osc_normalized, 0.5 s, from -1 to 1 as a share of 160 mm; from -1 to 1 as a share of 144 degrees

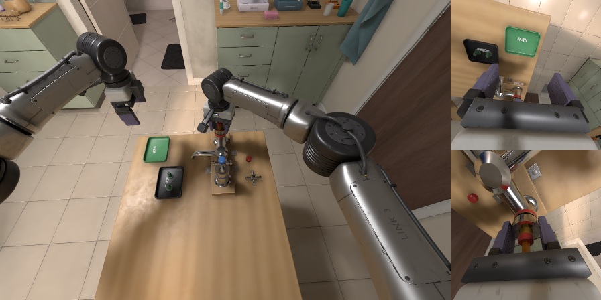R 658 -12 109, 0 0 -100, 36 93 0, 44. L 656 248 207, 0 0 -100, 100 1 0, 90. Base. Camera 231 -5 592, 56 -4 -83, -6 -100 0

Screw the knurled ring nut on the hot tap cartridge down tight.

[0.000, -0.001, -0.002, 0.000, 0.000, -0.441, 0.27, 0.000, 0.000, 0.000, 0.000, 0.000, 0.000, -0.90, 0.000, 0.000, 0.000]
